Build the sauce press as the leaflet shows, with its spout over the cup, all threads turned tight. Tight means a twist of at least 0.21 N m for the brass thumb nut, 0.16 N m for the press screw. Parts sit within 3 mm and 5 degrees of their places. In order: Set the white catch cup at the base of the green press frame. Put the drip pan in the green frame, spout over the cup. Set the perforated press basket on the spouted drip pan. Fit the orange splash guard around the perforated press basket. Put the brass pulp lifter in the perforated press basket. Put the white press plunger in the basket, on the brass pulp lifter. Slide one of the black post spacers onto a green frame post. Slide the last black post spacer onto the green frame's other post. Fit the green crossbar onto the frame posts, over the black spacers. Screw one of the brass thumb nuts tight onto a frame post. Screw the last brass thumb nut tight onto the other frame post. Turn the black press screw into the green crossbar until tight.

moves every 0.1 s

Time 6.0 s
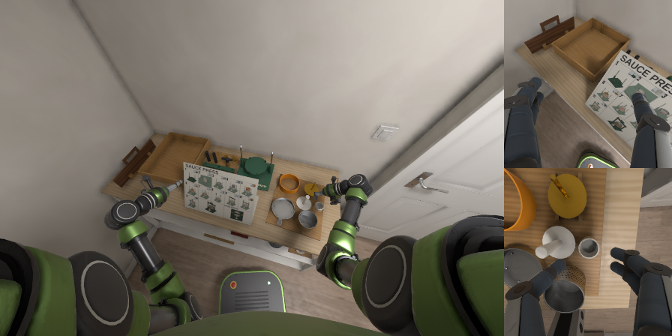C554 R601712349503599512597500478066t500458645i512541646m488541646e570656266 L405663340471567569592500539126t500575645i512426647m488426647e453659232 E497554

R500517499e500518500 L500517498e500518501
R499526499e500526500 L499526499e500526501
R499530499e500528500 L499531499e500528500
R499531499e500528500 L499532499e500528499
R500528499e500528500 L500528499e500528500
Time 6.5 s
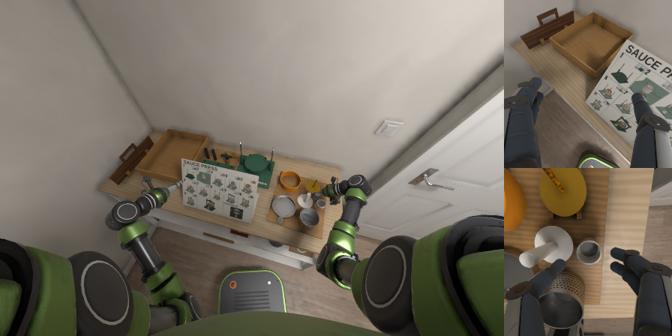C554 R601713349503599512597500478066t500458645i512541646m488541646e570656266 L405664340471567568592500538126t500575645i512426647m488426647e453659231 E497554

R500520499e500526500 L500520499e498526502
hold
hold
hold
hold
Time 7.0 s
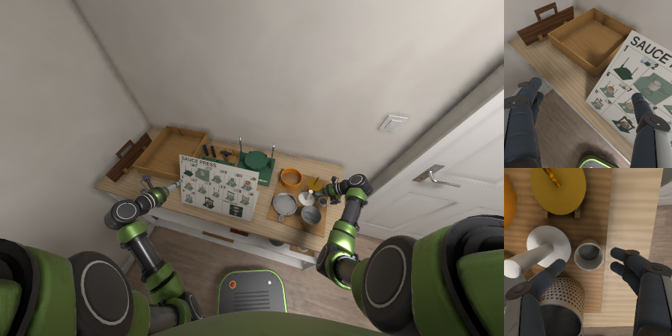C554 R601711349503599512597500478066t500458645i512541646m488541646e570656266 L405663340471567569592500539126t500575645i512426647m488426647e453659232 E497554

R500509499
R500517499
R500522499500501500500
R500522499
R500515499
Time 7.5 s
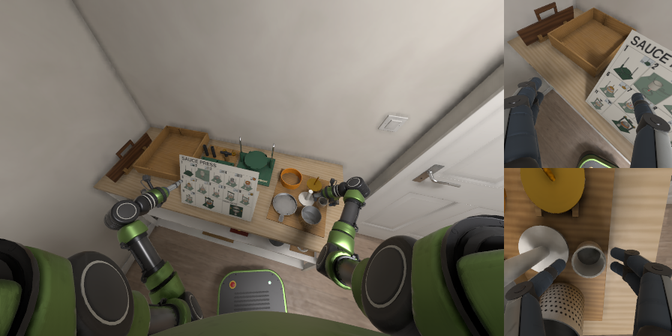C554 R601717349503599512597500477066t500458645i512541646m488541646e570656266 L405663340471567569592500539126t500575645i512426647m488426647e453659232 E497554

hold
hold
hold
hold
Rt500505500i500495500m500495500
hold
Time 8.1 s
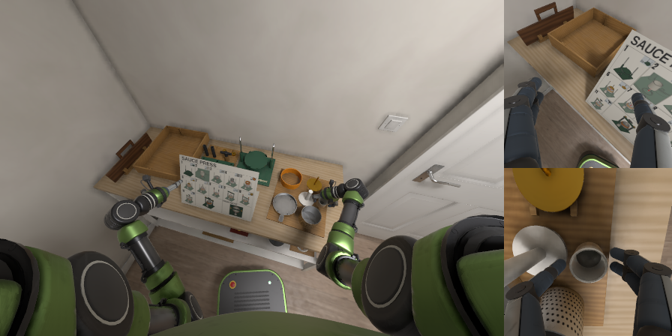C554 R601719349503599512597500477062t500460645i512539646m488539646e570656266 L405663340471567569592500539126t500575645i512426647m488426647e453659232 E497554

Rt500505500i500495500m500495500
Rt500505500i500495500m500495500
Rt500505500i500495500m500495500
Rt500505500i500495500m500495500
Rt500505500i500495500m500495500
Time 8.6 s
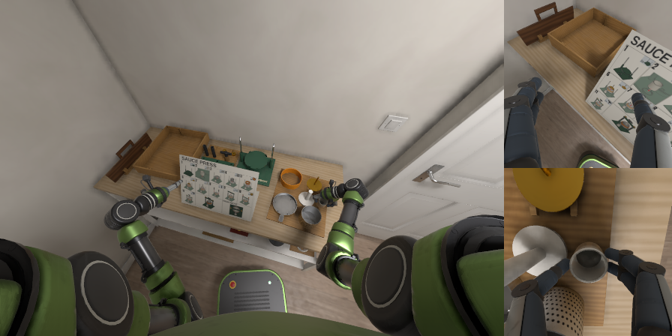C554 R601719349503599512597500477048t500467645i512532646m488532646e570656266 L405663340471567569592500539126t500575645i512426647m488426647e453659232 E497554

Rt500505500i500495500m500495500
Rt500502500i500499500m500495500
Rt500501500m500499500
Rt500505499i500496500m500497500
Rt500510498i500493499m500494499
Rt500512497i500491498m500492498
hold
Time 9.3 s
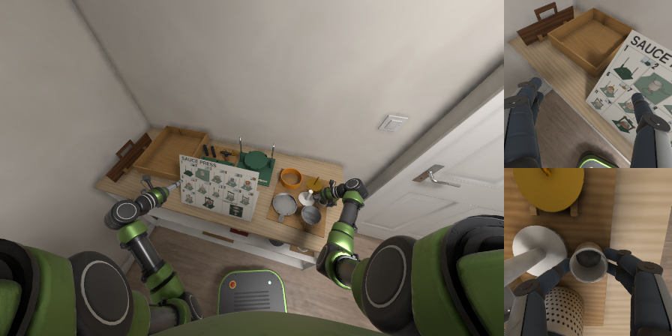C554 R601719349503599512597500477043t500470645i512530647m488529647e570656266 L405663340471567569592500539126t500575645i512426647m488426647e453659232 E497554

R499492498t500511497i500490498m500491498
R498479497
R495462493500502500500
R489448487500503500500
R480441484500504500500
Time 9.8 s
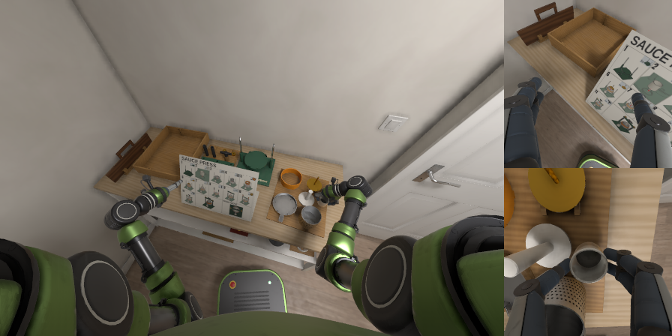C554 R600710348503599512597500475042t500470645i512530647m488529647e569657263 L405663340471567568592500539126t500575645i512426647m488426647e452659232 E497554

R470440486500505500500
R458448494
R449459505
R442473516
R438484525500498501500
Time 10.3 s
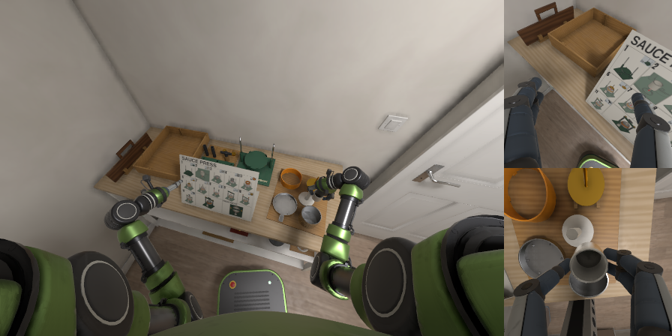C554 R583690347504599512596499471042t500470645i512530647m488529647e564658260 L405663340471567569592500539126t500575645i512426647m488426647e453659232 E497554

R437494531500497501500
R437501534500496501500
R438507535
R439512535501497500500
R440516535501497500500
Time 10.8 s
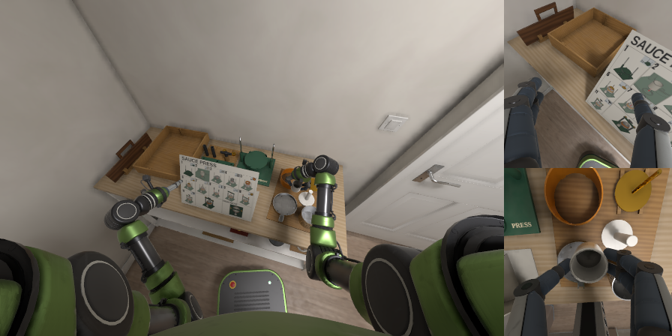C554 R558691361503599511597499475042t500470645i512530647m488529647e561657267 L405663340471567568592500539126t500575645i512426647m488426647e453659232 E497554

R441520535501496501500
R442522535
R442523535500497501500
R442523535501497500500
R442522536501496500500
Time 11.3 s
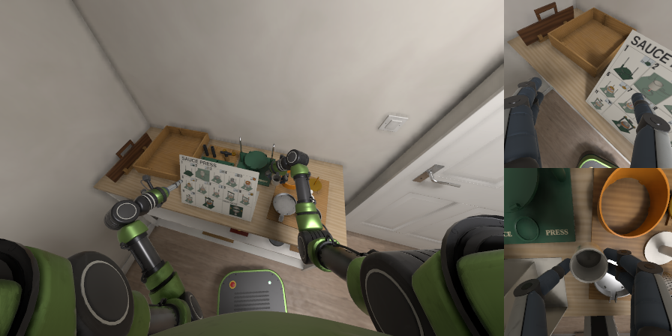C554 R534700375503599511598500479042t500470645i512530647m488529647e555653280 L405663340471567568592500539126t500575645i512426647m488426647e453659232 E497554

R443521536
R443520537501497501500
R444520535501497501500
R447519534501496501500
R457520528
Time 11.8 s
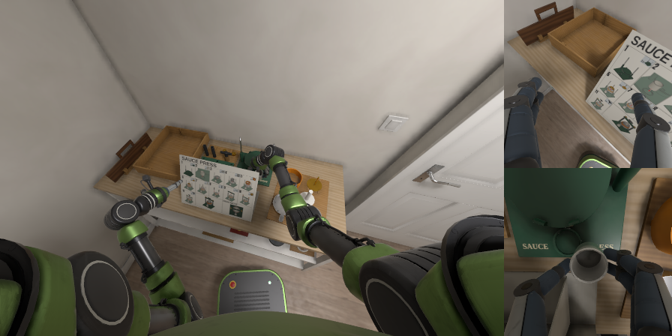C554 R510708390502599511599500484042t500470645i512530647m488529647e546643297 L405663340471567568592500539126t500575645i512426647m488426647e453659232 E497554

R470520519501498500500
R484517510
R494510504
hold
hold
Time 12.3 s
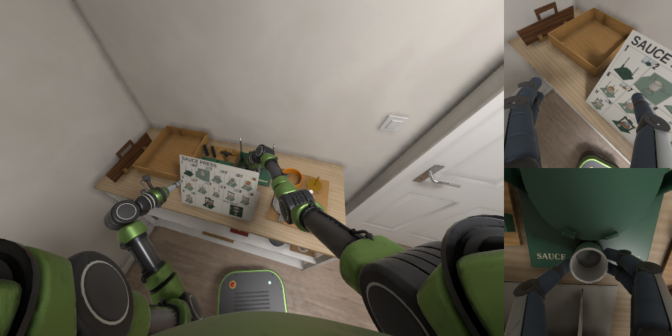C554 R502715395502599512599500486042t500470645i512530647m488529647e541635306 L405663340471567569592500539126t500575645i512426647m488426647e453659231 E497554

hold
hold
hold
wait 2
R501499500
hold
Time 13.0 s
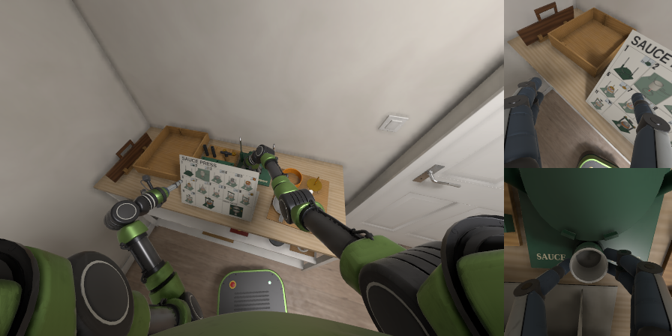C554 R502715396502599512599500486042t500470645i512530647m488529647e541635306 L405663340471567569592500539126t500575645i512426647m488426647e453659231 E497554

hold
hold
hold
R500501498499500499500
R500503497
R500505497
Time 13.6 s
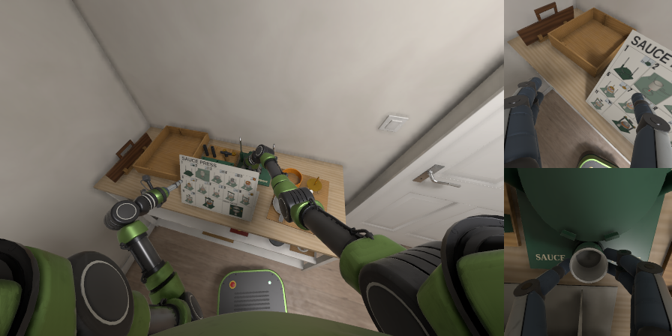C554 R502716396503599511599499486042t500470645i512530647m488529647e540634307 L405663340471567569592500539126t500575645i512426647m488426647e453659231 E497554

R501506498500499499500
R501507499
R501507499
hold
R500502499
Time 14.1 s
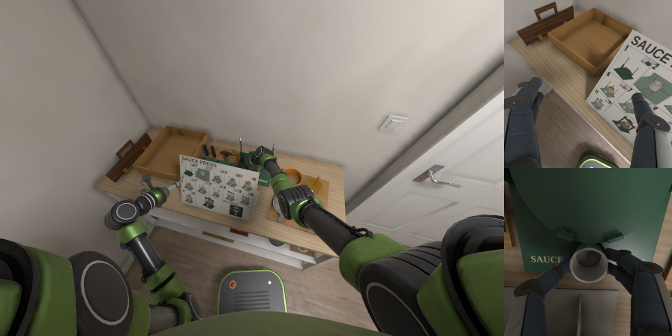C554 R502718396503599511599498487042t500470645i512530647m488529647e540632308 L405663340471567569592500539126t500575645i512426647m488426647e453659231 E497554

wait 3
Rt500509498
Rt500497502i500502501m500503501
Rt500471503i500528502m500529502
R501500498t500441491i500556492m500557492
Rt500439484i500560486m500560486
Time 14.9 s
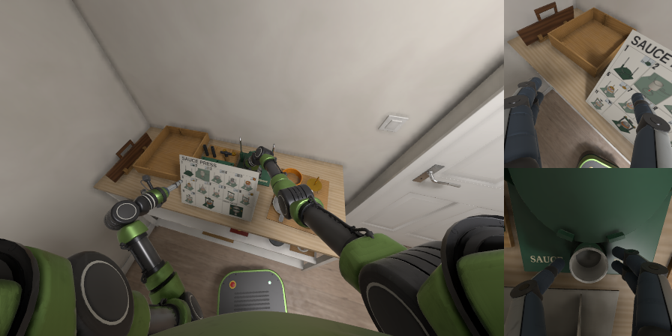C554 R502719396503599511599498487093t500445648i512554649m488554649e540632309 L405663340471567569592500539126t500575645i512426647m488426647e453659231 E497554

Rt500455481
Rt500477486i500523487m500523487
Rt500489491i500513490m500514490
hold
R501497499t500504503i500499500m500497501
